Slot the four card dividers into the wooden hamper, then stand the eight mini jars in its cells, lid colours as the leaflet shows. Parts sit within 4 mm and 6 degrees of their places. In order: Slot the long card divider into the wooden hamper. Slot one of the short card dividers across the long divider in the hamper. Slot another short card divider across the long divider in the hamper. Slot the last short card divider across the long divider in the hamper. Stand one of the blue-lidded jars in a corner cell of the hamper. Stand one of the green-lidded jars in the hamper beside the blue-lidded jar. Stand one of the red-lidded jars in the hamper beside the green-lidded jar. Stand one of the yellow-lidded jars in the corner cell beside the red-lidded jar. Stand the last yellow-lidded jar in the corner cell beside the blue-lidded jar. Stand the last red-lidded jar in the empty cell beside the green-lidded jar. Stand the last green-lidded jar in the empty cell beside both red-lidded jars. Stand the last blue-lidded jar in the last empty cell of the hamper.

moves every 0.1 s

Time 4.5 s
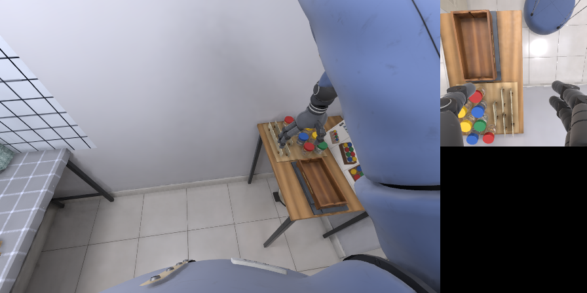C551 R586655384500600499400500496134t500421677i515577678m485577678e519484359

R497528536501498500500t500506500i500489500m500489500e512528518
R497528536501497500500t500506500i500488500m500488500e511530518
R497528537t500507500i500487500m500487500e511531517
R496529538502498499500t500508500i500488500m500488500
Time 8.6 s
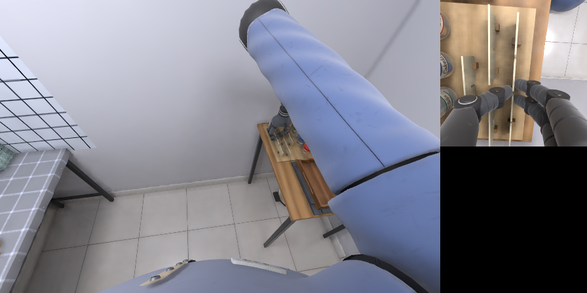C551 R583706434500600500401500487000t500487677i515510679m485510679e525542376

R502482493t500511495i500492496m500492496
R507474486t500519490i500486492m500486492
R513473477t500521489i500484492m500484492
R519477467i500484492m500484492
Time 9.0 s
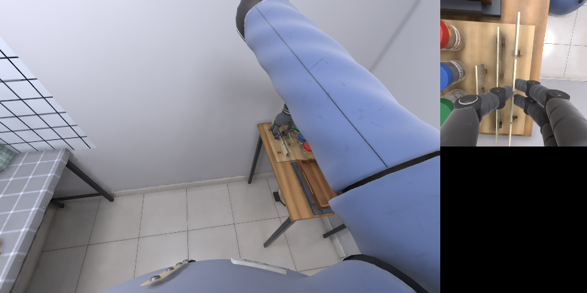C551 R585698429500600500401500487000t500489676i515509677m485508677e523534375

R522482461499500501500m500484493
R524487459e513490502
R525490459499500501500e513491502
R524492458499500501500
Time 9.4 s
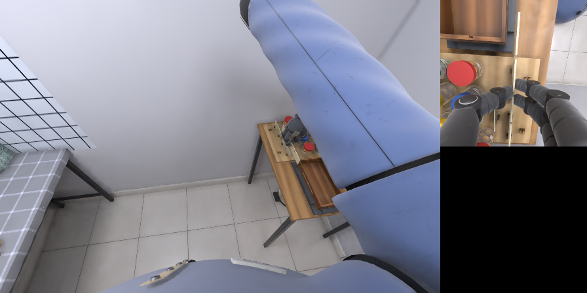C551 R597691411499600500401499487000t500489676i515509677m485508677e525528375

R523493457499500501500
R524492457500500501500
R525492457500500501500
R525494458499500501500
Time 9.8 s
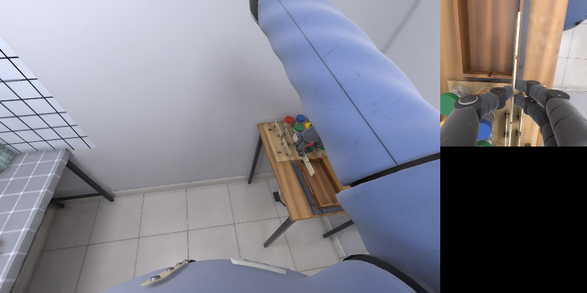C551 R608688392497600500401497487000t500489676i515509677m485508678e531527376

R524495458499500501500
R523498458499500501500
R523502459499500501500e530507505
R521506463
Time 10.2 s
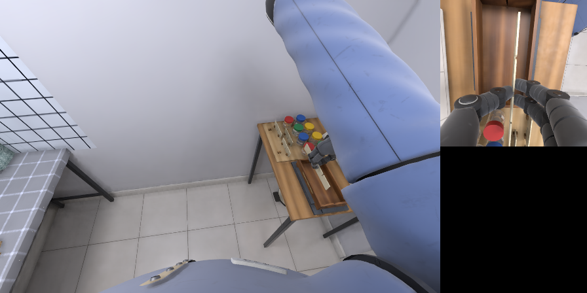C551 R619688373496600499401496486000t500489676i515509677m485508678e541528378

R518509469
R511507479
R504502491
R499499497500500500500
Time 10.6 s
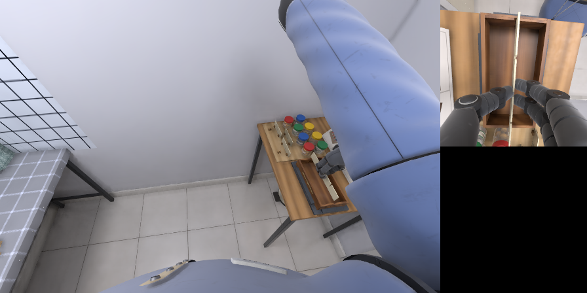C551 R625691364495600499401495487000t500489676i515509677m485508678e547532379

hold
R499498499
hold
R500499498
